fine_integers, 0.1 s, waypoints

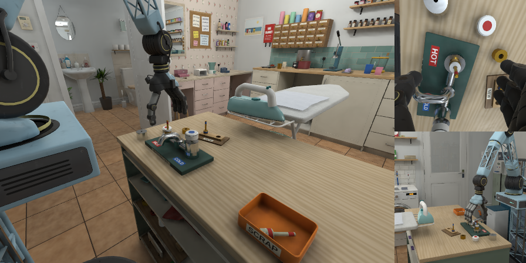R 518 204 140, 7 2 -100, 98 17 8, 132, tips 0 -79 177, 30 76 179, 0 76 178, -30 76 178. Camera 129 -455 386, 59 70 -40, 76 -65 -1
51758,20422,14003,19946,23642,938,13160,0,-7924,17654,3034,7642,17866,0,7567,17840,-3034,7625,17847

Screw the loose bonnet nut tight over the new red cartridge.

60952,23095,13775,13139,28378,435,10070,0,-6680,17575,3034,5716,17858,0,5519,17833,-3034,5576,17839
